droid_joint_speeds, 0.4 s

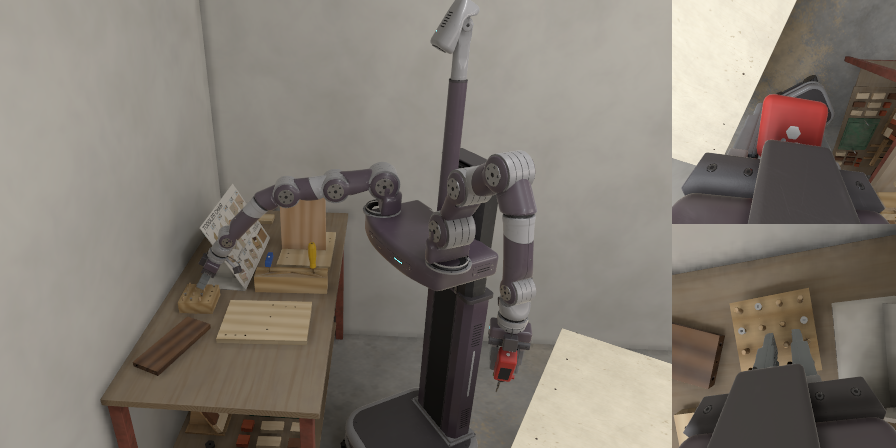R joints 24 96 -11 51 -8 15 11, 645 -460 841, 44 -24 -87, -47 -88 0, 21. L joints 86 21 24 123 0 12 -36, 83 475 995, 0 0 -100, 77 -64 0, 46. Torso joints 817. Base. Camera 899 1218 1908, -38 -81 -45, -90 43 0

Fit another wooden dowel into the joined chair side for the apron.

[0.00, 0.12, 0.00, -0.15, 0.01, 0.03, -0.01, 0.77, 0.00, 0.00, 0.00, 0.00, 0.00, 0.00, 0.00, 0.62, 0.000, 0.000, 0.000, 0.000]
